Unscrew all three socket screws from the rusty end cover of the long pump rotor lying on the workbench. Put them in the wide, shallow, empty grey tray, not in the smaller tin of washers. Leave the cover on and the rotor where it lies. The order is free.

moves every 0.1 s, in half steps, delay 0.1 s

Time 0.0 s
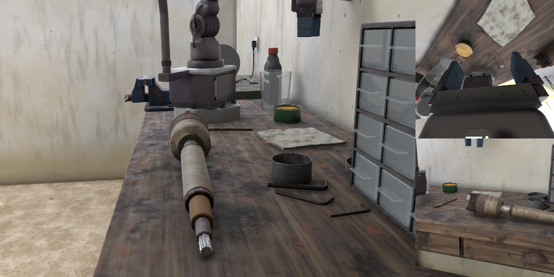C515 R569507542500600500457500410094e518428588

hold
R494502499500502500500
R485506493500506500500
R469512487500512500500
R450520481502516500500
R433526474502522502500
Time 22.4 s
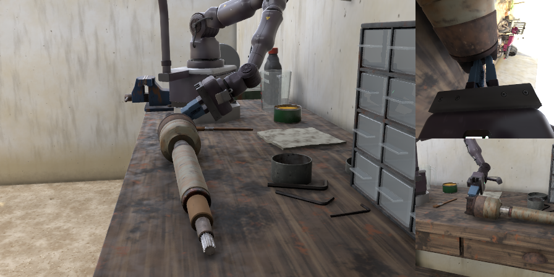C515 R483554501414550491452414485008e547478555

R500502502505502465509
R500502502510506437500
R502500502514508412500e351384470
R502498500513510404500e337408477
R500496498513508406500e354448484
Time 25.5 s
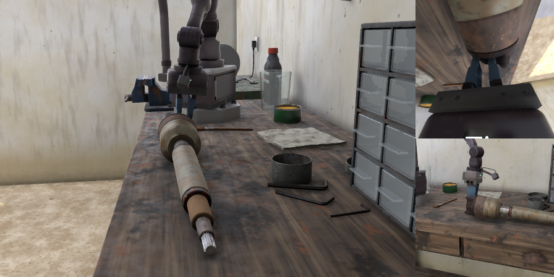C515 R483554501492599508401493485017e505452548

hold
hold
R498504502500498520484
R498504502496496545500
R498504502493494571500e616524511
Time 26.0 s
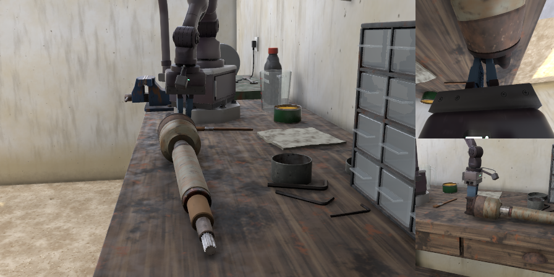C515 R483554501483598506403485484009e510453548

R496504504488492591500e638550517
R498506504485490602500e661594523
R498504502486490606500e655634530
R498502502491494575500e597610523
R498502500497496530500e531548507
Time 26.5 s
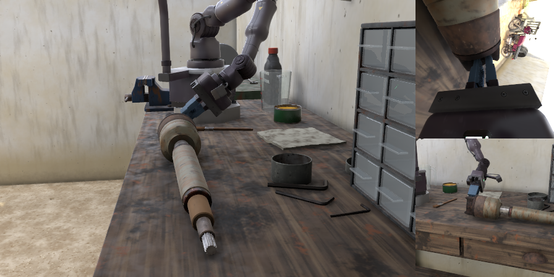C515 R483554501415552491449415486008e546476555

hold
hold
R500502502503502486510
R500502502507504467509
R500502500510506439500
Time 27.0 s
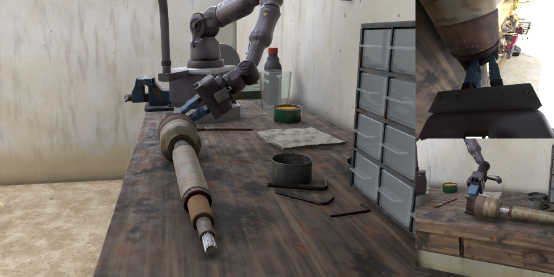C515 R483554501418557492444418485018e545475554

R502500500514508412500e353386474
R500496500513508404500e338408481
R500496498511508407500e352446486
R502498498509504427500e395480490
R502500498505502451500e439500492
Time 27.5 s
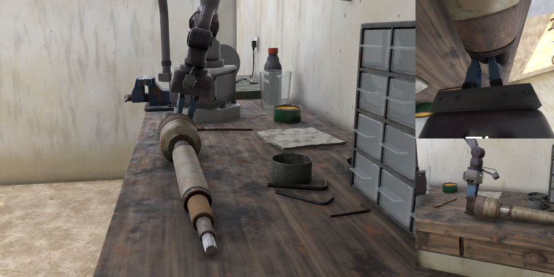C515 R483554501483598506402484485017e510452548

R500502500504502476500e473504494
R500502500
hold
hold
R500504500498498520483
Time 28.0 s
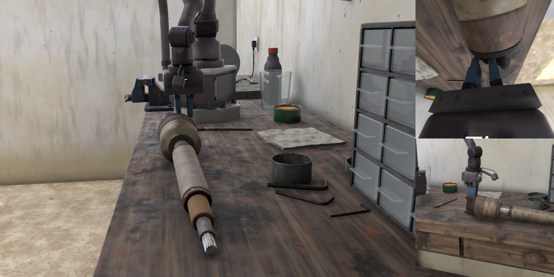C515 R483554501499600508401500485017e502452547

R498504502494496545500
R498504502491494573500e618524513
R496504504489492595500e644554517
R498506504486490604500e665600525
R498504502486490604500e654636532
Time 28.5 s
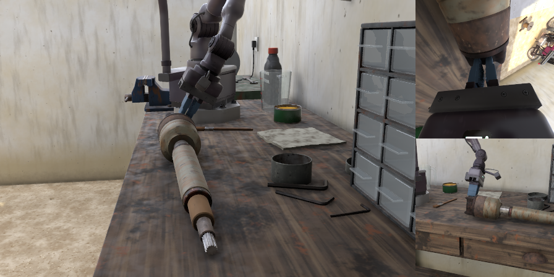C515 R483554501442581498420442483009e526458550

R498502500491494571500e590604522
R498500500497498528500e527542508
hold
hold
R500502502503500486510
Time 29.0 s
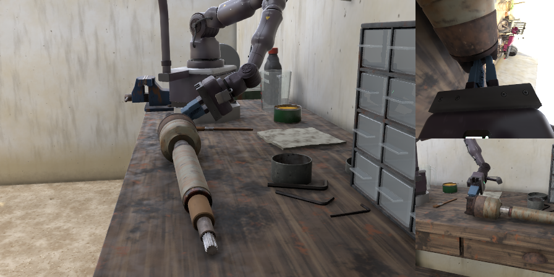C515 R483554501414550491452414486009e547477555

R500502502507502465508
R500500500510506437500
R502498500514508414500e353386472
R502498500513508404500e339410479
R500498500513508406500e354448485
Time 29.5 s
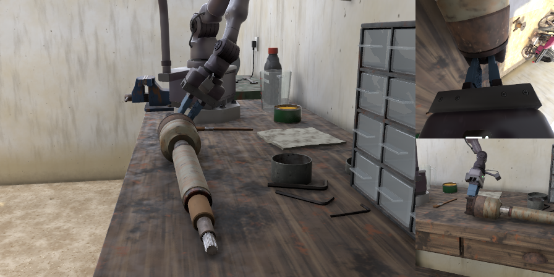C515 R483554501451587501414452482017e526459550

R500498496509506427500e394480488
R502500496505504451500e439498492
R502502500502502476500
hold
hold
